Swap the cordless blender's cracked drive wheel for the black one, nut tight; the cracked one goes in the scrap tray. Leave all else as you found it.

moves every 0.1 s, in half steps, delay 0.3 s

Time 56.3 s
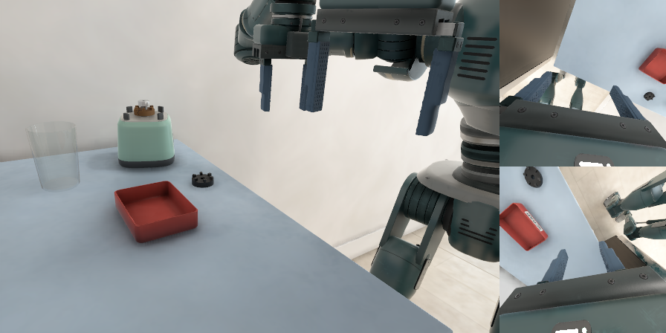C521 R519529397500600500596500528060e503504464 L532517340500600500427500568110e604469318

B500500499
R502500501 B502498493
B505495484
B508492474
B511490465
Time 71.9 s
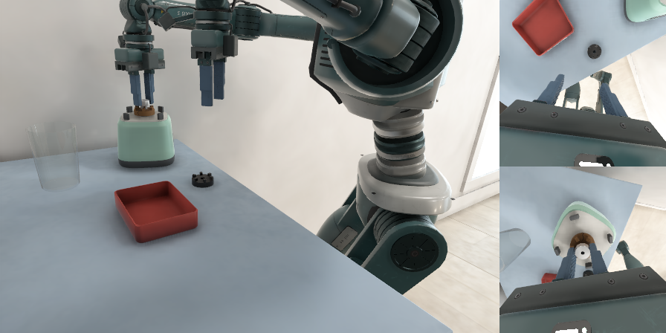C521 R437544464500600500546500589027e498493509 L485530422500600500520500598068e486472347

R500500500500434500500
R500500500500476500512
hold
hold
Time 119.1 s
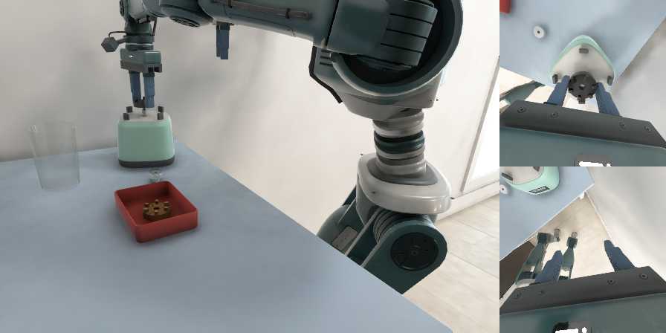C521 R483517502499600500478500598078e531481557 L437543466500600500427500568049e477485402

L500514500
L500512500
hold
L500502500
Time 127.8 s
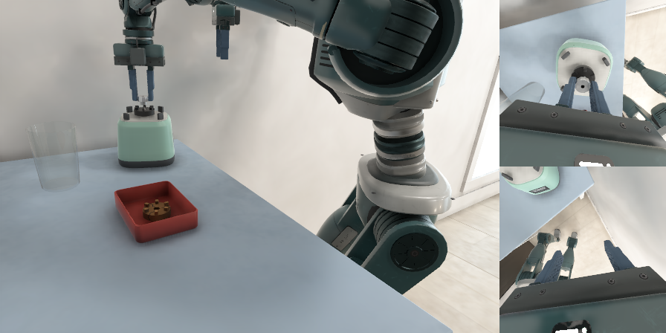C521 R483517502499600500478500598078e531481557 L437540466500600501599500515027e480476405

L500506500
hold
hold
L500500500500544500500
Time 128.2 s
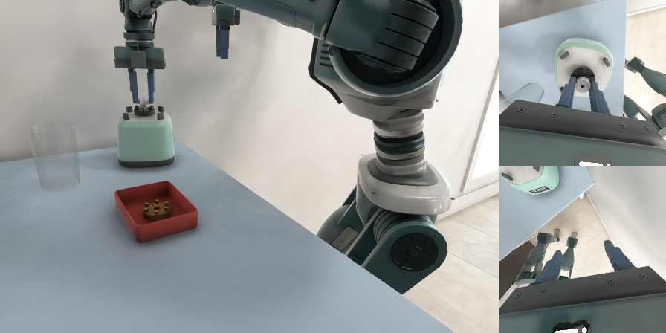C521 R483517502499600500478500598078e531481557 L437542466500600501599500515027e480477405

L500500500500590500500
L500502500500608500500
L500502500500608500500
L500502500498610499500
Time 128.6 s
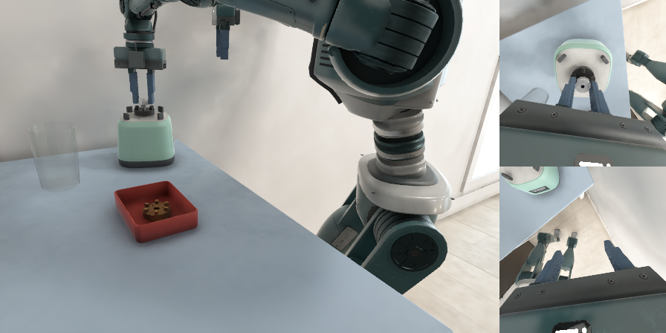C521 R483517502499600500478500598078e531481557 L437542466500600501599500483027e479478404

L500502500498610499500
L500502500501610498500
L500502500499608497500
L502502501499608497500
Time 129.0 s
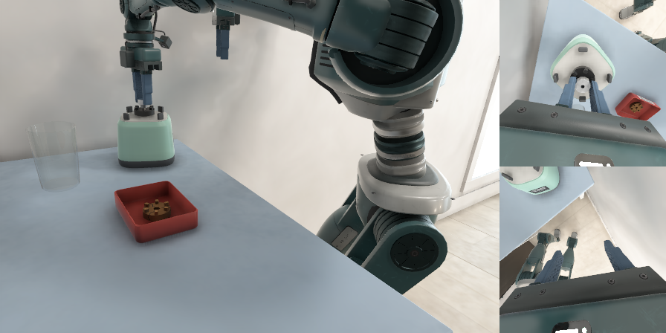C521 R483517502499600500478500598078e531481557 L437542466500600500563500423027e479479404

L502502501500608500500
L500502500500610500500
L500502500498610499500e501502503
L500502500498610499500
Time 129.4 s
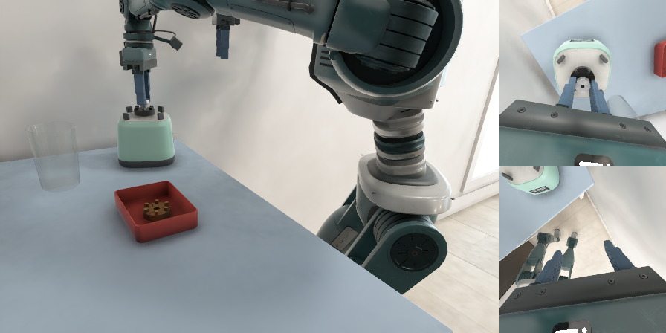C521 R483517502499600500478500598078e531481557 L437542466500600500488500401027e478482403

L502502501499608497500
L502502501498608499500
L502502501500610500500
L502502501501610498500
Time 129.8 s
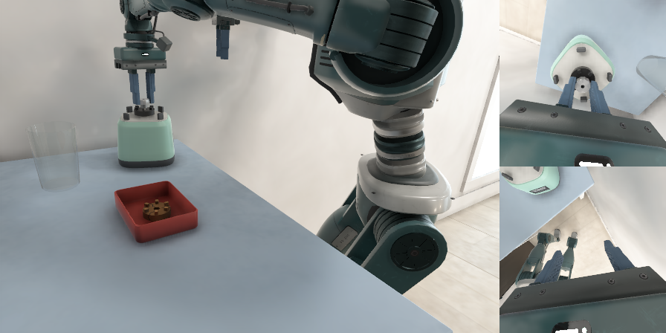C521 R483517502499600500478500598078e531481557 L437542466500600500420500441027e478482403

L502502501501610498500
L502502501501610498500
L502502501499608497500
L502502501499608497500
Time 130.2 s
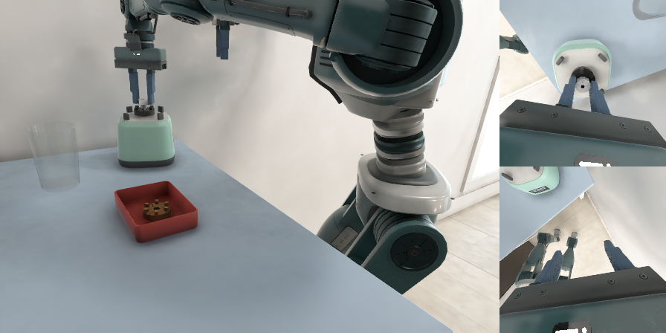C521 R483517502499600500478500598078e531481557 L437542466499600500401500517027e478484403

L502502501499610497500
L502502501499610497500
L502502501499610497500
L502502501499610497500
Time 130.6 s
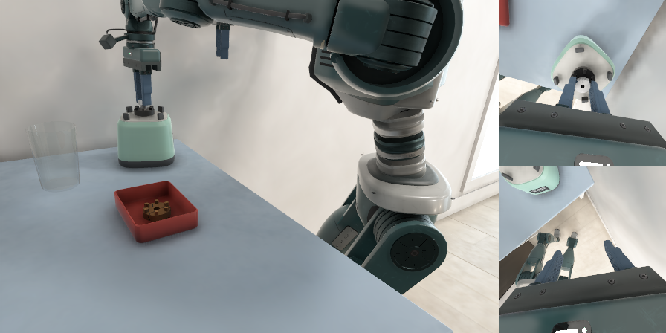C521 R483517502499600500478500598078e531481557 L437542466499600500453500589027e477486402

L502502501499610497500
L502502501498608499500
L502502501498600499500
L502502501498564499500
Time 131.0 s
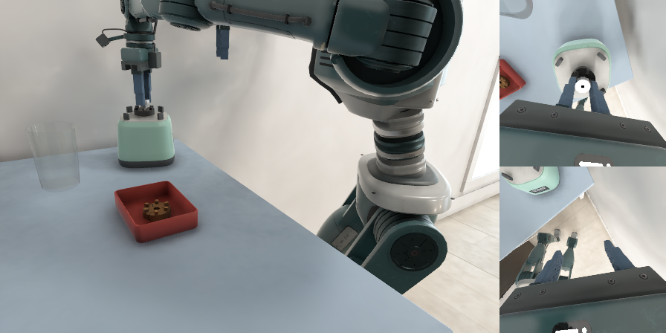C521 R483517502499600500478500598078e531481557 L437542466499600501533500595027e477487402

L502502501500524500500
hold
hold
L502502501498500499512
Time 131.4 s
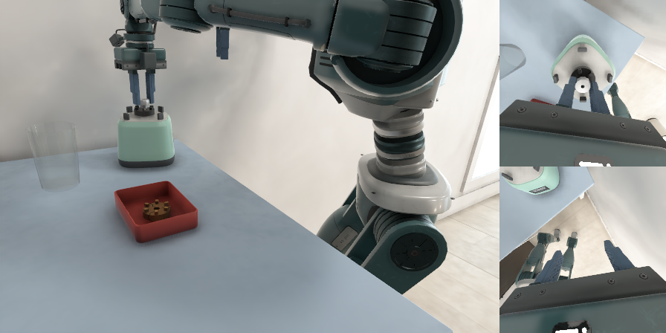C521 R483517502499600500478500598078e531481557 L437542466499600501573500569026e477488402

hold
L502502501500500500500
L498500499
L498500499500492500500
L500500500500454500500
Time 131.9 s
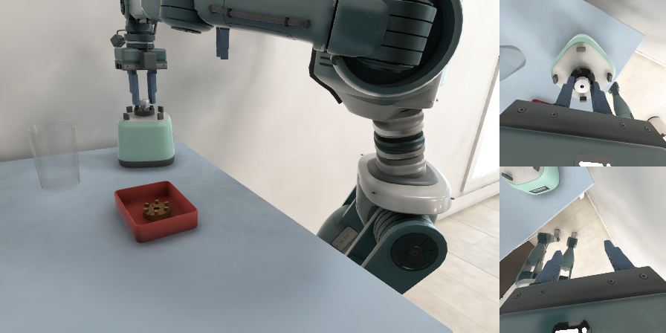C521 R483517502499600500478500598078e531481557 L438542466500600500573500568036e477488402

L500500500500412500500e502488501
L498498499499392502500
L499498502499390502500
L500500500500388500500
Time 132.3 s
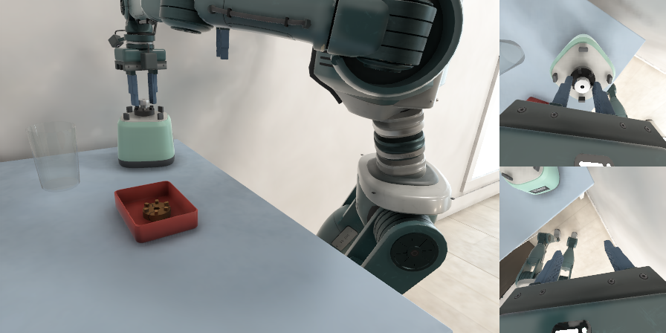C521 R483517502499600500478500598078e531481557 L438542466500600500563500578038e477488402

L498500499500388500500
L498498499499388502500
L502498501499388502500
L502500501501388503500
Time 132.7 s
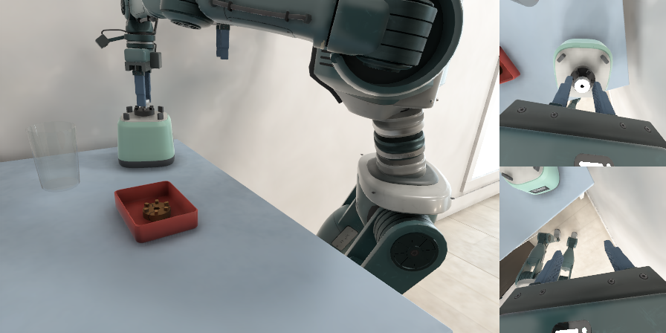C521 R483517502499600500478500598078e531481557 L437542466500600500486500599038e477486403

L500500500501390503500
L498500499500390500500
L500500500500388500500
L500500500500388500500
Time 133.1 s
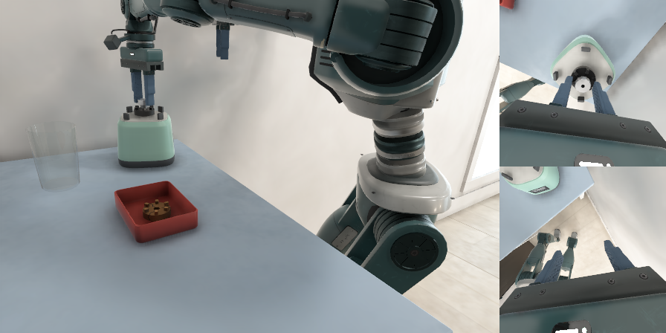C521 R483517502499600500478500598078e531481557 L437542466499600499412500548038e478485403

L500498500501390503500
L499500502499390502500e506488501
L500500500500388500500
L500498500500388500500
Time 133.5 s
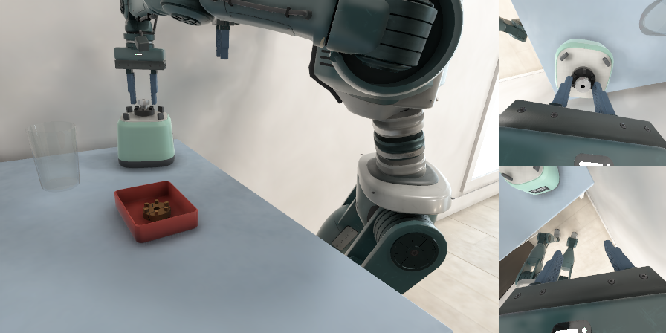C521 R483517502499600500478500598078e531481557 L437542466500600499403500477038e478484403

L500500500500388500500
L499500502499388502500
L500500500499388502500
L500498500500390500500
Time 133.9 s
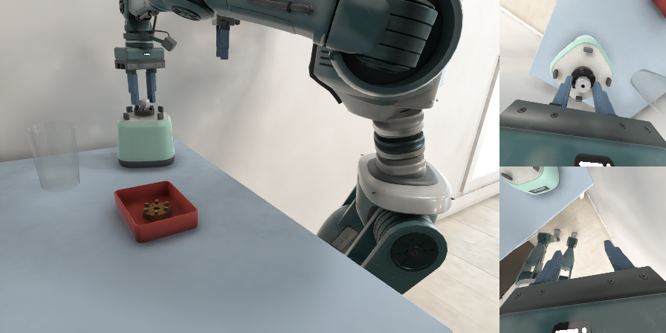C521 R483517502499600500478500598078e531481557 L437542466501600500451500413038e478482404

L500498500500390500500
L500500500499388502500
L500500500499388502500
L500500500500388500500e505486503
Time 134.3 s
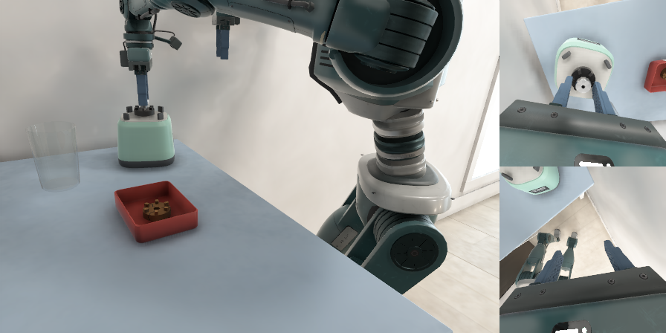C521 R483517502499600500478500598078e531481557 L437541466501600500541500409038e479480404

L500498500502390501500
L500498500499390502500
L500500500500396500500
L499500502500436500500
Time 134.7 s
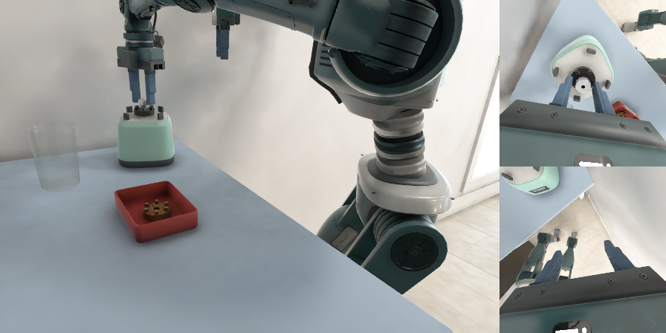C521 R483517502499600500478500598078e531481557 L437541466500600501595500469038e480478405

L500500500500476500500
hold
L498500499500500500462
hold
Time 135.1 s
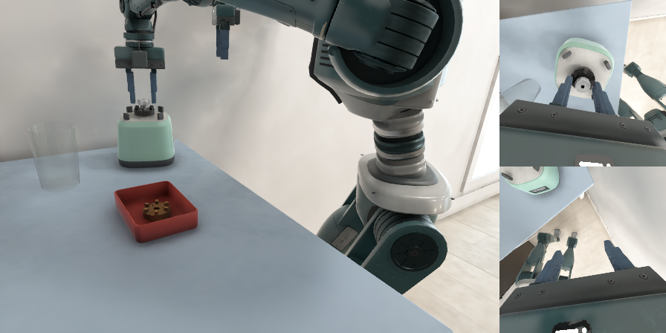C521 R483517502499600500478500598078e531481557 L437541467500600500596500526038e480477405

hold
hold
L498500499500508500500
L500500500500546500500
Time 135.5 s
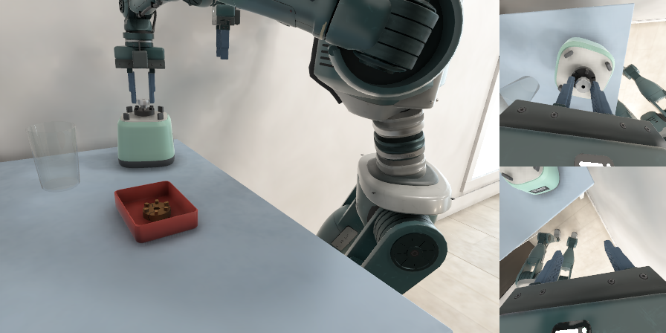C521 R483517502499600500478500598078e531481557 L437541467500600500596500528028e480477405

L500500500500588500500
L498500499500608500500
L498500499500612500500
L498500499500610500500
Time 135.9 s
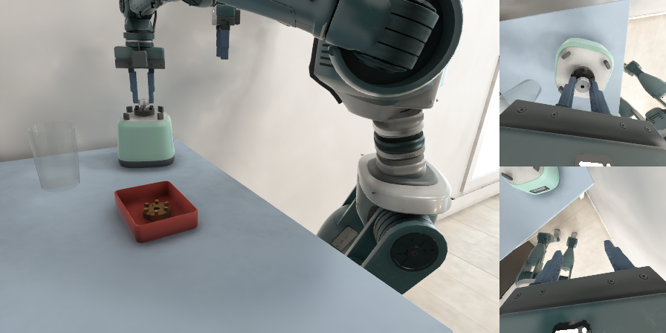C521 R483517502499600500478500598078e531481557 L437541467500600500600500506027e480478405

L498500499501612498500
L497502501501610498500
L497502501500612500500
L497502501500612500500
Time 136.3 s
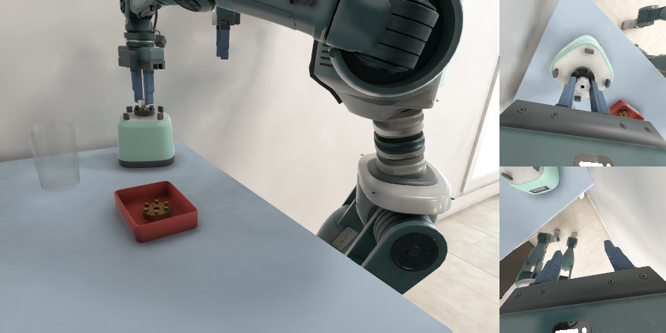C521 R483517502499600500478500598078e531481557 L438541466500600500578500438027e479479404

L497502501500612500500
L496502503500610500500
L496502503500612500500
L496502503500612500500
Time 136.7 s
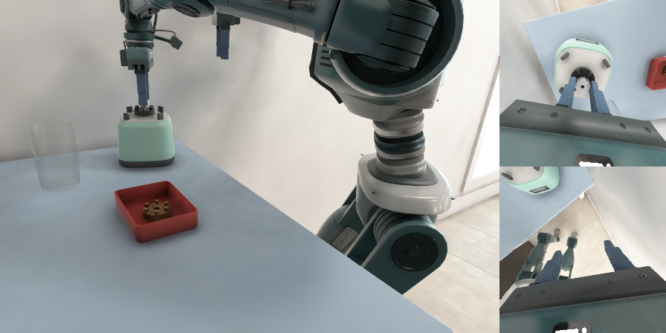C521 R483517502499600500478500598078e531481557 L438541466501600500507500400027e478481403

L496502503500612500500
L498502504500610500500
L497502505500612500500e503498504
L497502505500612500500
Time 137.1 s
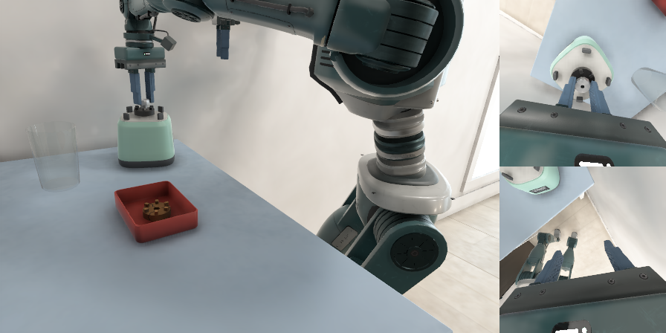C521 R483517502499600500478500598078e531481557 L437541466501600500424500435027e478484403

L497502505501612498500
L500502504501612498500
L500502504503612499500
L500502504503612499500
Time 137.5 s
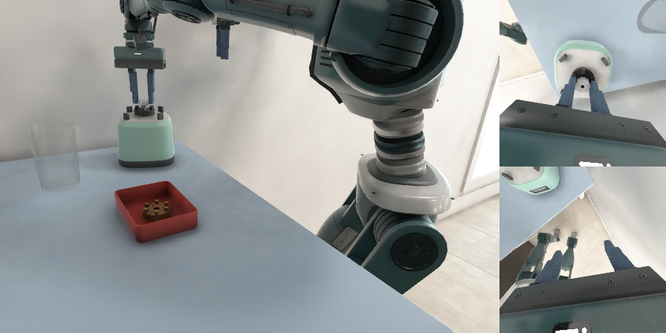C521 R483517502499600500478500598078e531481557 L437541466500600499400500502027e478484404

L500502504501612498500
L500502504501612498500
L501502503501612498500
L501502503501612498500
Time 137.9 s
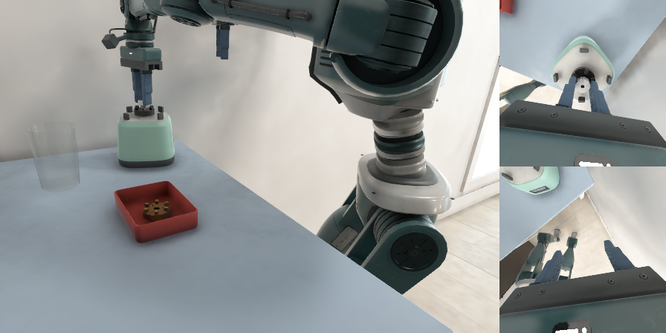C521 R483517502499600500478500598078e531481557 L437541466499600499442500581027e477485403

L501502503499612497500
L501502503499612497500
L501502503500604500500
L501502503500566500500
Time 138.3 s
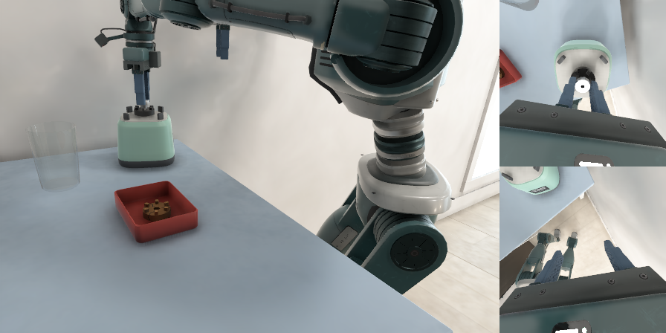C521 R483517502499600500478500598078e531481557 L437541466499600500511500599027e477486402

L502502501500524500512
L502502501500504500500
hold
hold
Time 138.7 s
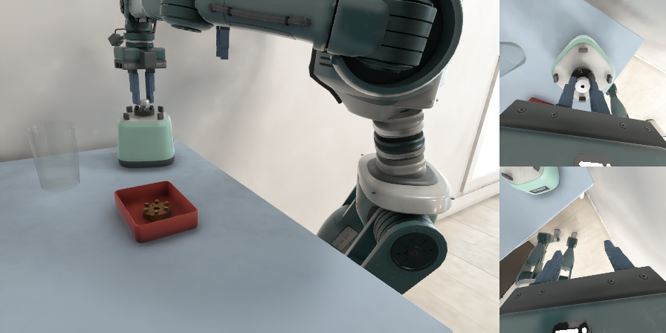C521 R483517502499600500478500598078e531481557 L437541466500600500572500570027e477487402

hold
hold
L497500501500454500500
L498500499500408500500
L500500500500390500500
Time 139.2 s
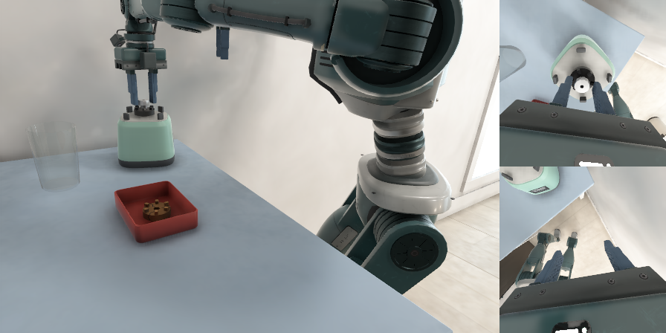C521 R483517502499600500478500598078e531481557 L437542466500600500573500568039e477487402

L500500500499390502500
L500500500499388502500e503490499
L500500500499388502500
L500500500500388500500
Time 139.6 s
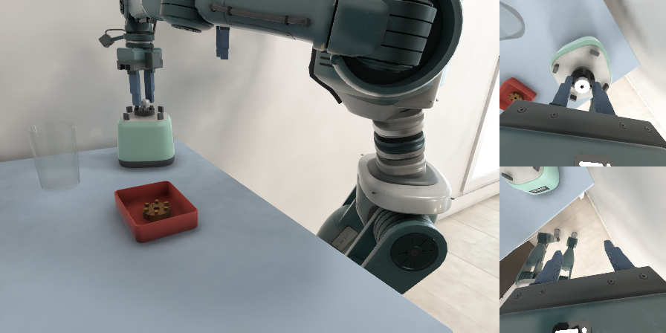C521 R483517502499600500478500598078e531481557 L437542466500600500518500598039e477487403

L500500500502388501500
L500500500501388503500
L500500500500388500500
L502500501500390500500
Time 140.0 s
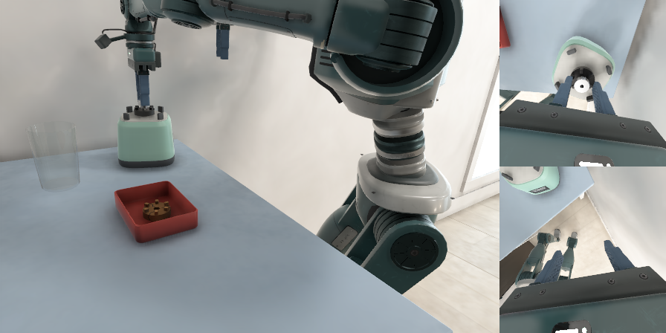C521 R483517502499600500478500598078e531481557 L437542466500600499447500585039e478486403

L500500500499388502500
L500498500499388502500e504490502
L500498500500388500500
L500500500500390500500
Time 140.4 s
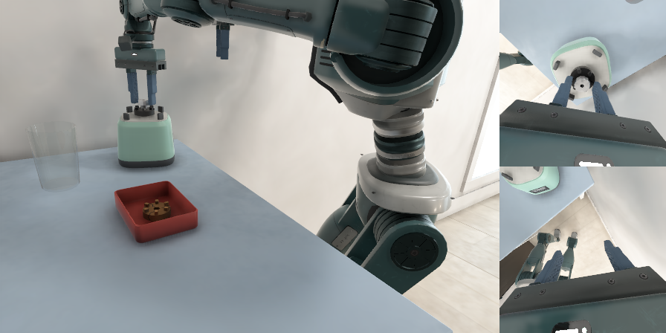C521 R483517502499600500478500598078e531481557 L437542466500600500402500519039e478485403

L500500500499390502500
L500500500499388502500
L500500500502388501500
L500500500502388501500e502484501
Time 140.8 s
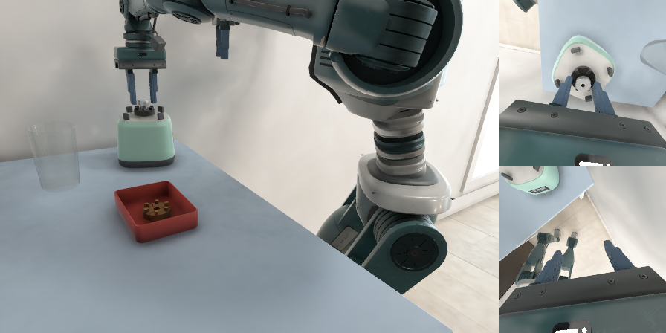C521 R483517502499600500478500598078e531481557 L437542466501600499420500440039e478484404

L498500499499388502500
L500500500499390502500
L500500500500388500500
L501500498500388500500
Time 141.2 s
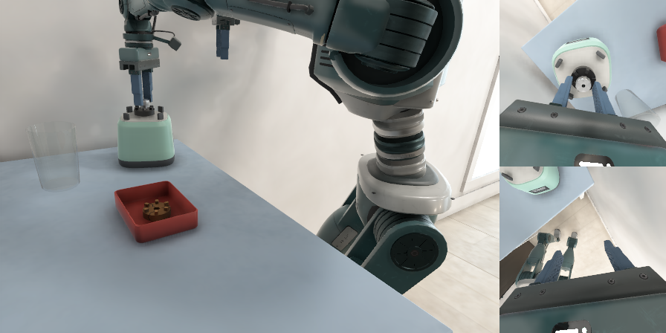C521 R483517502499600500478500598078e531481557 L437542466501600500491500400039e478481404

L500500500500388500500
L500500500500388500500
L500500500500390500500
L500500500499390502500
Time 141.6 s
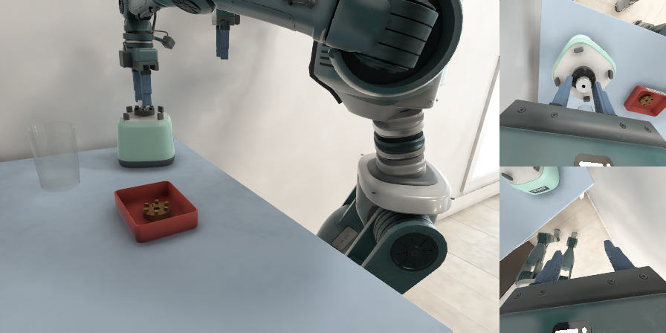C521 R483517502499600500478500598078e531481557 L437542466500600500567500426039e479479404

L500500500499396502500
L500500500500434500500
L500500500500476500500
hold
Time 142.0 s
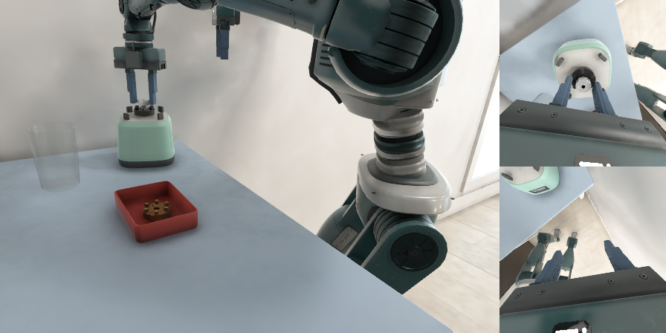C521 R483517502499600500478500598078e531481557 L437542466500600500600500499039e480478405

L500500500500500500462
hold
L500500500
hold
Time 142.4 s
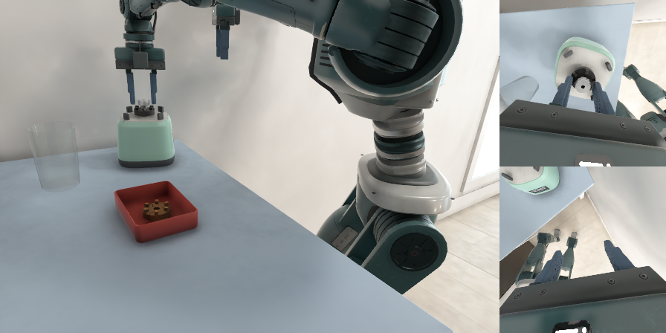C521 R483517502499600500478500598078e531481557 L437542466500600500596500529039e480477405

L499500502500508500500
L499500502500546500500
L500500500500588500500
L500500500501608498500
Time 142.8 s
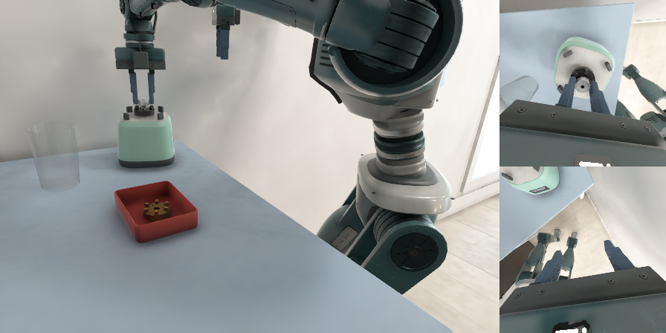C521 R483517502499600500478500598078e531481557 L437542466500600500596500529027e480477405

L498500499501612498500
L497500501501612498500
L497500501501612498500
L497500501501612498500
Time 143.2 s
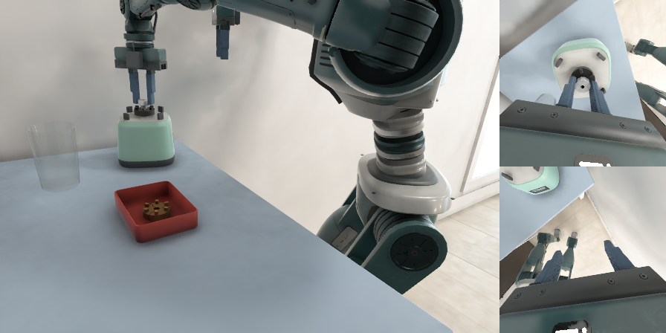C521 R483517502499600500478500598078e531481557 L437542466500600500597500476027e479478405

L497500501500612500500
L497500501500612500500
L497500501500612500500
L497500501500612500500
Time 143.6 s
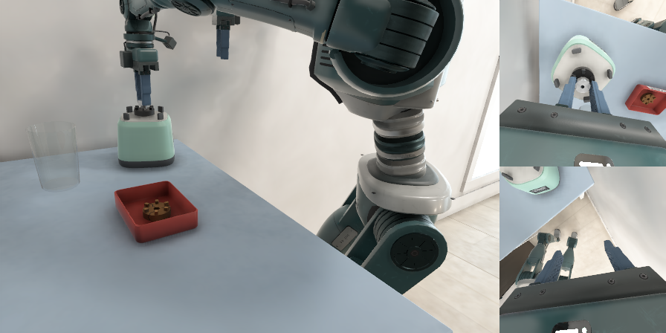C521 R483517502499600500478500598078e531481557 L438542466501600500547500412027e479481404

L496500503500612500500
L496500503500610500500
L498500504500612500500
L498500504500612500500
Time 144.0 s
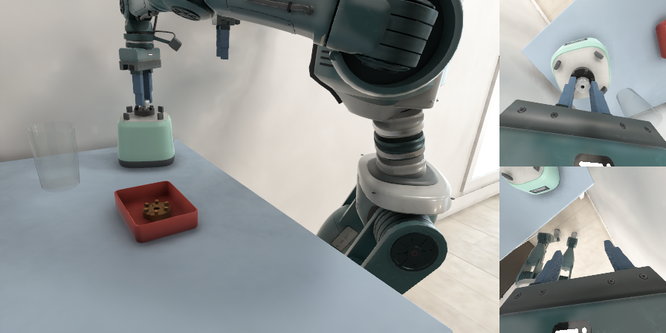C521 R483517502499600500478500598078e531481557 L438542466500600500466500406027e478483403

L498500504501612498500
L498500504501612498500e501500503
L498500504501612498500
L500500504501610498500
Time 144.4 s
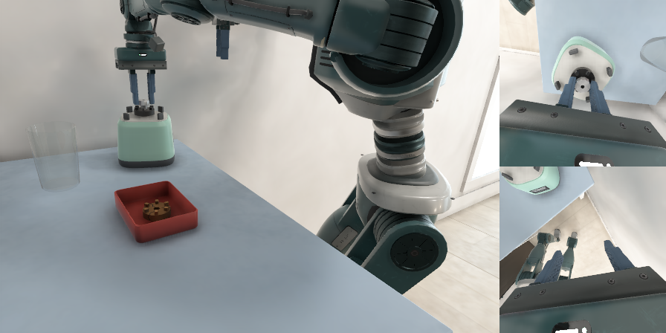C521 R483517502499600500478500598078e531481557 L437542466500600499408500461027e478484403

L500500504501610498500
L500500504501612498500
L500500504501612498500
L500500504501612498500
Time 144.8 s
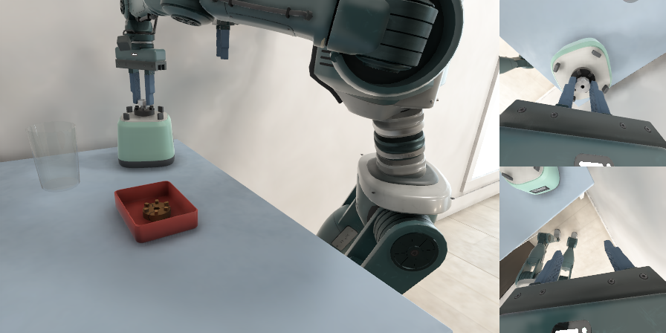C521 R483517502499600500478500598078e531481557 L437542466500600499409500542027e478485403

L501500503499612497500
L501502503499612497500
L501502503499612497500
L501502503499612497500
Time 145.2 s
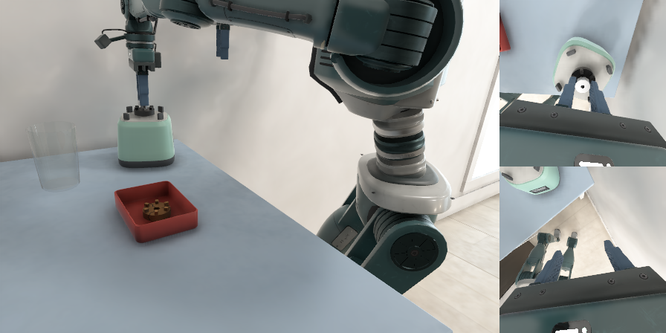C521 R483517502499600500478500598078e531481557 L437542466499600500470500595027e477486402

L501502503500604500500
L501502503500566500500
L501502503500524500511
L501502503500504500500
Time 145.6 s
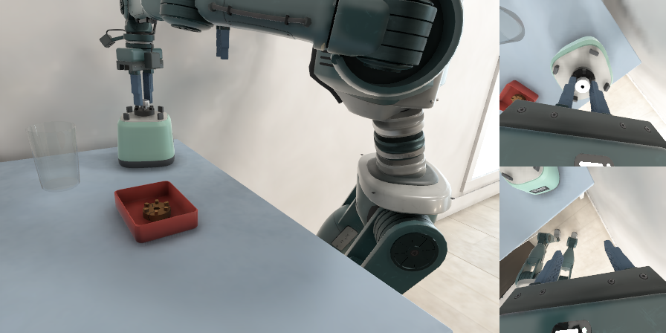C521 R483517502499600500478500598078e531481557 L437542466500600500550500587027e477487402

hold
L500500500
hold
hold
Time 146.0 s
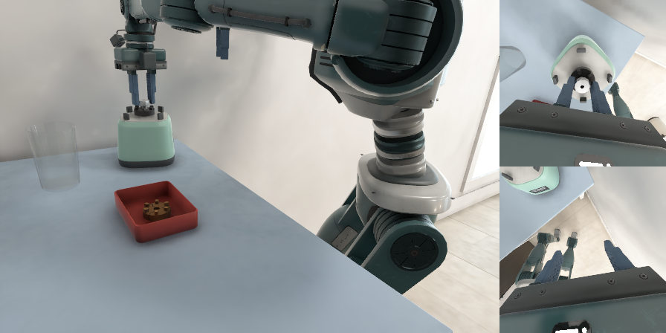C521 R483517502499600500478500598078e531481557 L437542467500600500573500568035e477488402

hold
L498500499500454500500
L498500499500408500500
L500500500500390500500
L502500501499388502500
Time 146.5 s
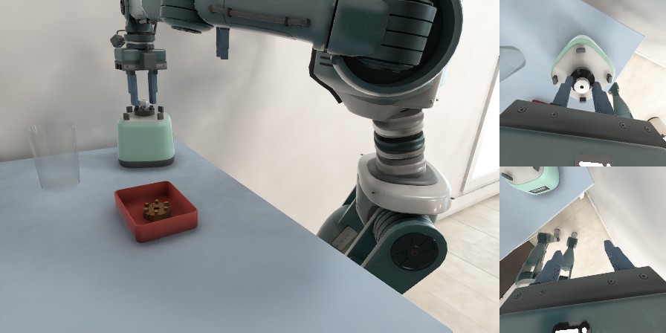C521 R483517502499600500478500598078e531481557 L437542467500600500570500571038e477488402

L500500500499388502500e504486502
L500498500500388500500
L500498500500388500500
L500500500500390500500
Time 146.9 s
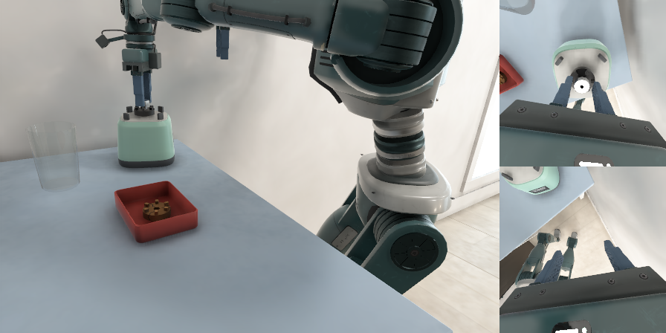C521 R483517502499600500478500598078e531481557 L437542467499600500497500600038e477487403

L500500500501390503500
L500500500499388502500
L500500500500388500500
L500500500500388500500
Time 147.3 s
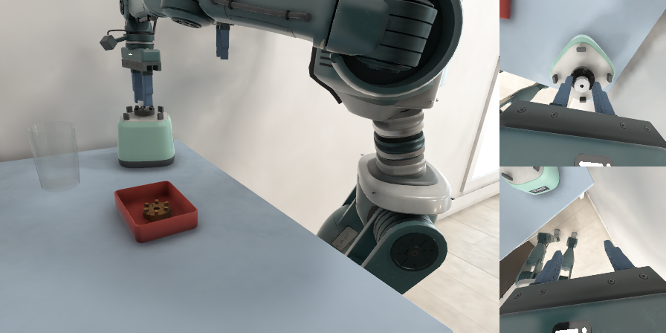C521 R483517502499600500478500598078e531481557 L437542466500600500424500565038e478485404

L501500498499390502500
L500500500499390502500
L500500500502388501500
L500500500502388501500
